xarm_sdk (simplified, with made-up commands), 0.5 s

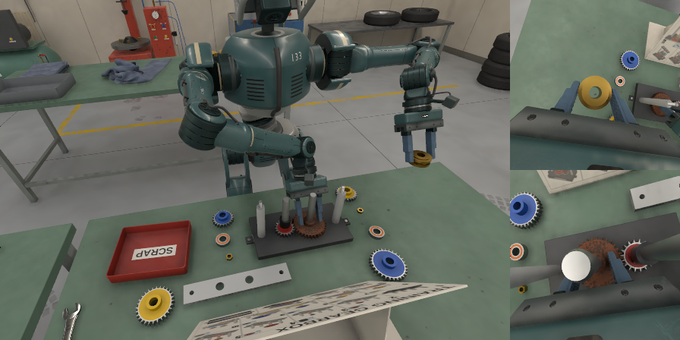R 406 28 850, 52 0 -86, 1 -100 0, 47. L 395 335 1009, 53 -1 -85, 0 -100 1, 56. Base. Camera 873 -216 1443, -77 14 -62, 21 98 -3
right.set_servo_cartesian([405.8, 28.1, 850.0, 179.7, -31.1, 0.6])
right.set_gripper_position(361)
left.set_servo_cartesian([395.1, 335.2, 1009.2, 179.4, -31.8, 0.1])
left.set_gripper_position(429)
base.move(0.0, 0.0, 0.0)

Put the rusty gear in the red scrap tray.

right.set_servo_cartesian([405.7, 27.8, 848.7, 179.7, -31.6, 0.5])
right.set_gripper_position(61)
left.set_servo_cartesian([394.8, 335.0, 1009.9, 179.4, -31.9, 0.1])
left.set_gripper_position(356)
base.move(-0.1, -0.2, 0.0)
